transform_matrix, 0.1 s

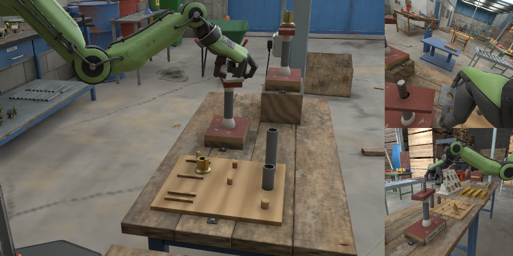R 655 -227 213, 14 22 -97, 85 -53 0, 30, tips 17 16 108, 16 77 108, 6 45 63, -10 43 55. Base. Camera 194 -1274 530, 28 88 -38, 95 -31 -1
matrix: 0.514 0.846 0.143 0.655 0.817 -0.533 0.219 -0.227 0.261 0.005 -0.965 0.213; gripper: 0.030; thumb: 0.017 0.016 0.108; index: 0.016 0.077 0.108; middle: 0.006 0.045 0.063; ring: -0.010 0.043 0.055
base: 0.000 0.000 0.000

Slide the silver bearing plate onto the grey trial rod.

matrix: 0.470 0.868 0.158 0.666 0.822 -0.496 0.278 -0.185 0.320 -0.001 -0.948 0.253; gripper: 0.015; thumb: 0.017 0.029 0.105; index: 0.018 0.064 0.103
